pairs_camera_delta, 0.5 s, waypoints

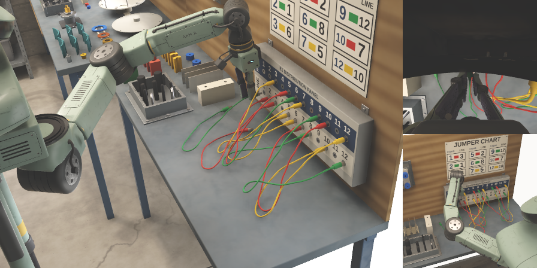R 140 -121 1412, 20 78 59, 40 49 -78, 11. Base. Camera 829, -9 -82 -56

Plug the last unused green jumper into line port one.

position x=+6 y=-2 z=+1 rotation rx=+0.1 ry=-0.6 rz=-0.1 grip=-11 | base forward=+0 left=+0 turn_left=+0.0
